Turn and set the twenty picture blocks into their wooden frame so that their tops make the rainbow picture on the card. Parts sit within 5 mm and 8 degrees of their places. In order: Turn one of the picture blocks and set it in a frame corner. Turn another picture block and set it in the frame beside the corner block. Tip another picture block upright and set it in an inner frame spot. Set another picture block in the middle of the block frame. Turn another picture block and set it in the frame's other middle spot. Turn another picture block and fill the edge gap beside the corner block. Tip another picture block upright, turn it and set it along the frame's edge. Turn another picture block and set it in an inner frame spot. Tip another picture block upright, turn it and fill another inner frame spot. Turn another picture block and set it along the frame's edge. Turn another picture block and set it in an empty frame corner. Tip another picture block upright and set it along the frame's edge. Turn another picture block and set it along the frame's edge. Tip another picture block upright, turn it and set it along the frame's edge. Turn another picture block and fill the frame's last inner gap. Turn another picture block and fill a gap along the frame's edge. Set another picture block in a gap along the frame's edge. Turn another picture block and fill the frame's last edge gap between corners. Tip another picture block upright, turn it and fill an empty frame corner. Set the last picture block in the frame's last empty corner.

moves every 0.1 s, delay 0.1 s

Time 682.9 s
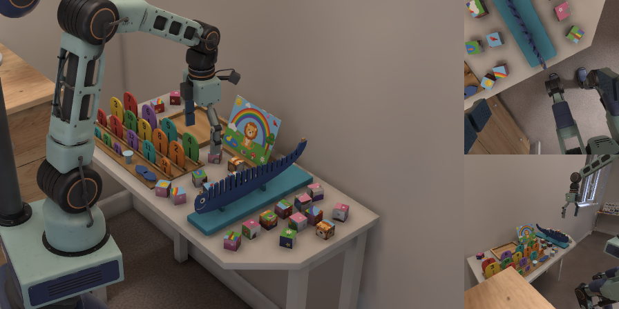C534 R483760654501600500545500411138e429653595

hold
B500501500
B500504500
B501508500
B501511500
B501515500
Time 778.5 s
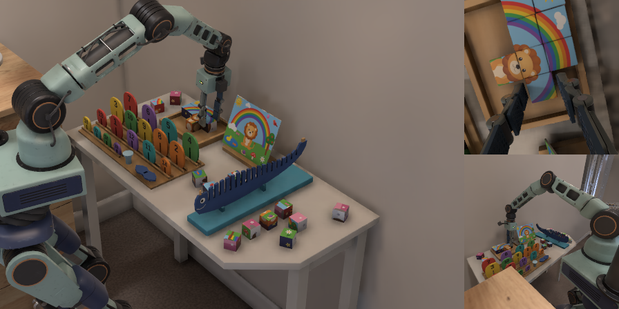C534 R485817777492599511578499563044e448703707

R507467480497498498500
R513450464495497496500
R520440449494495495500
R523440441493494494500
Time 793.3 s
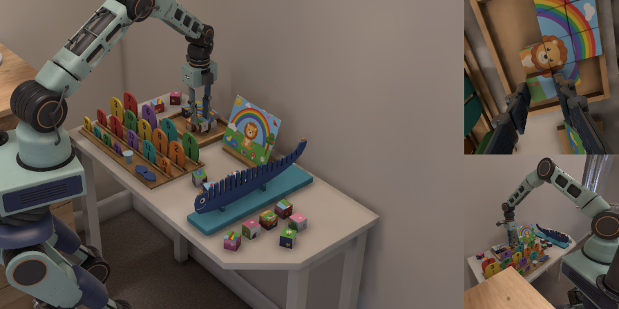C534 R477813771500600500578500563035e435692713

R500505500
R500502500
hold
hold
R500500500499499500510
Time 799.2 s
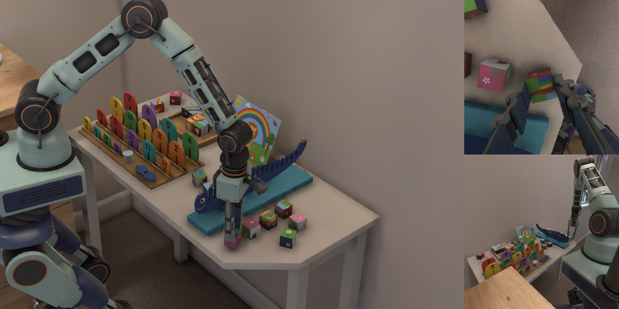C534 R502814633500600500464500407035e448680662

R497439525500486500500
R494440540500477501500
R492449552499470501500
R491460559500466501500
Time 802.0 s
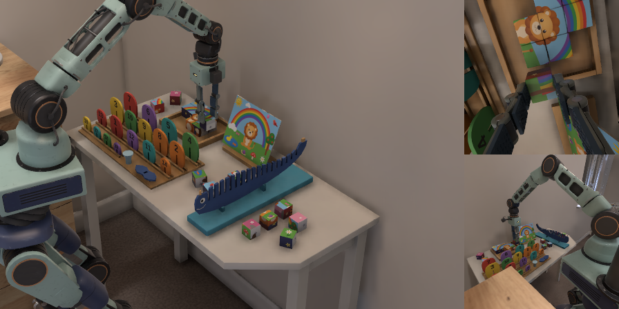C534 R483806764500600500577500564035e437688707

R499511502
R498512503
R499512502
R500512500
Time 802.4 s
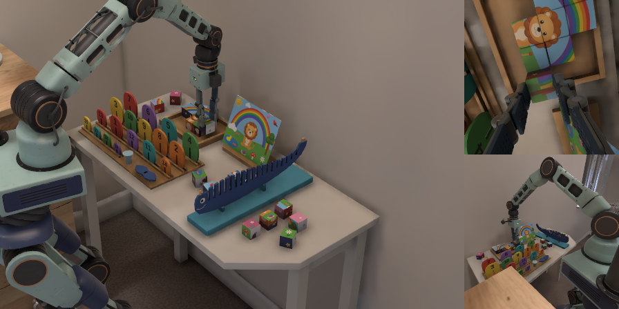C534 R483811765500600500577500564035e438690709

R500512500
R500511500
R500508500
R500505500
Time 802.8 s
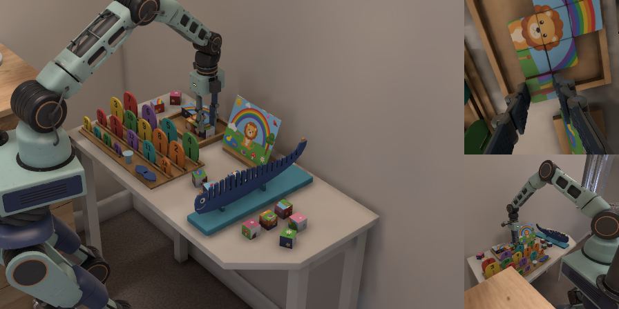C534 R483816765500600500577500564035e439693710

hold
hold
R500500500500500500510
R500500500500500500509
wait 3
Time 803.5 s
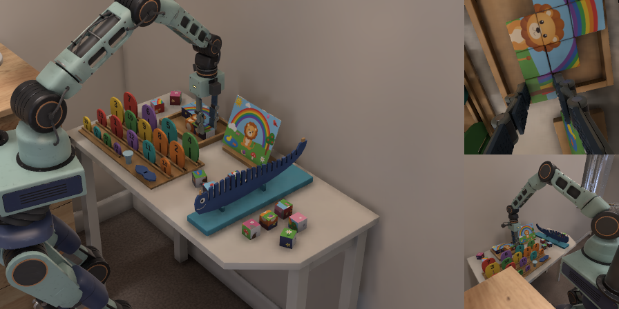C534 R483817765500600499577500563035e439694710

hold
hold
hold
R501495497
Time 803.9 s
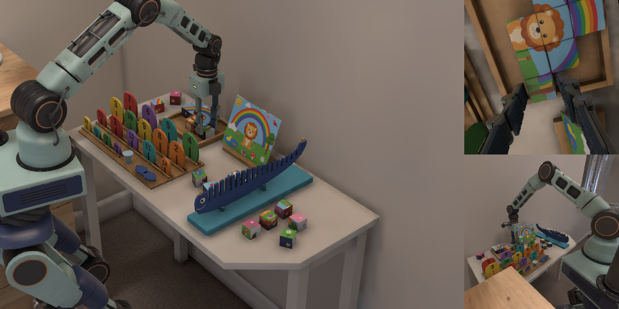C534 R483817765500600499577500563044e439694710

R503485493500501500500
R508468482500505500500
R515450466500509500500
R521441452500511500500
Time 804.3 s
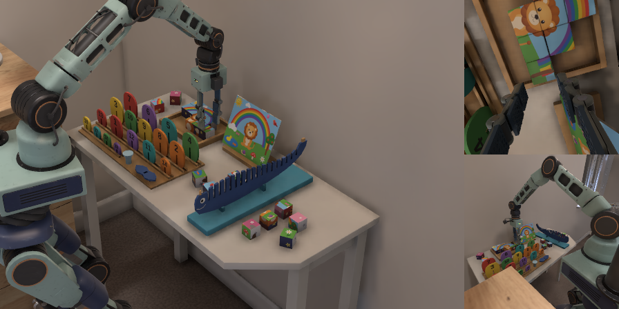C534 R485807759500600500580500559044e438689707

R524441445500513500500
R525453442500514501500
R525473440499514501500e495484473
R526491441499514501500
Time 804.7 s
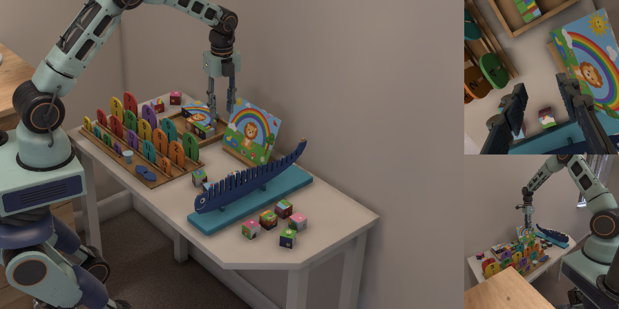C534 R495785735500600501590499543044e434674690

R526498441499514500500
R526500441500514500500
R525501442500514500500
R526501442499514500500
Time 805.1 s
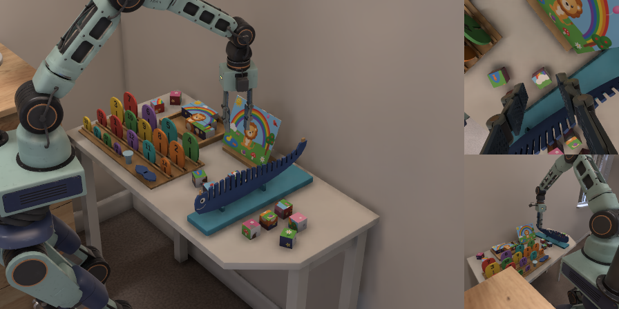C534 R507783709500600501597500523044e435671680

R526500441499514500500
R526500441500514500500
R525500441500514500500
R526500441499514500500
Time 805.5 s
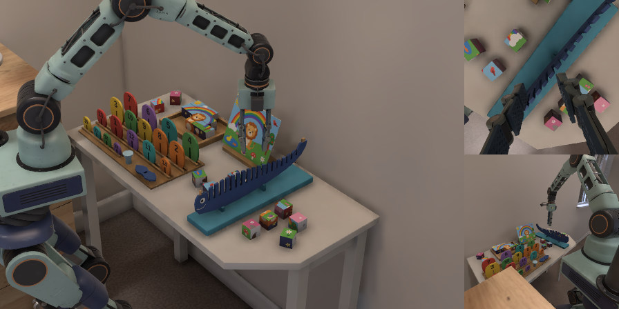C534 R518783683500600500600500501044e440673671

R526500443499514499500
R526508441500514499500
R526522441500514500500
R525541444500514500500
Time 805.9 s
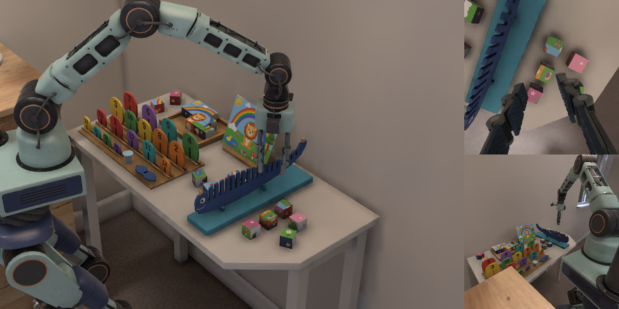C534 R529786658500600500598500480044e447679662

R523558449499513499500
R517556460499510499500
R511540476500506499500
R505520490
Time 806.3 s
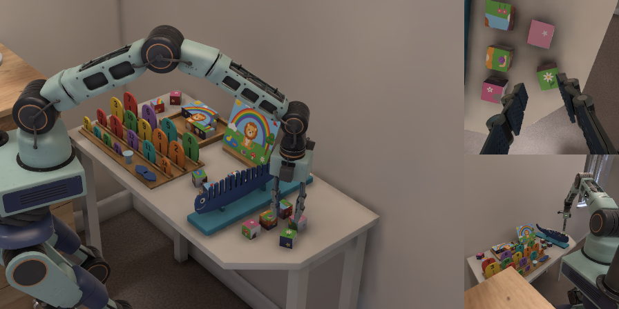C534 R537808638499600500593501464044e460697652

R501507497
R501501500499500499500
hold
hold
